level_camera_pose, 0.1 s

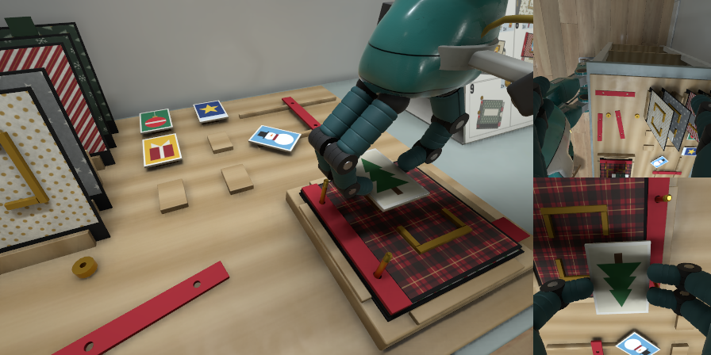R 106 160 179, -1 100 0, -92 0 -38, 44, tips 0 -33 131, 12 28 131, -12 28 131. L -385 -109 -44, 0 100 1, -38 -1 93, 126, tips 0 75 145, 12 -74 147, -12 -74 147. Base. Head -22 42. Camera 245, 0 67 74, 100 0 0
R526540295499600500408500462044t500500500i500500500m500500500 L404473239500600501462499593126t500500500i500500500m500500500 B500500500 E500500

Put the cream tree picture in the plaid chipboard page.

R536542294500600500408500462029t500504499i500496499m500497499
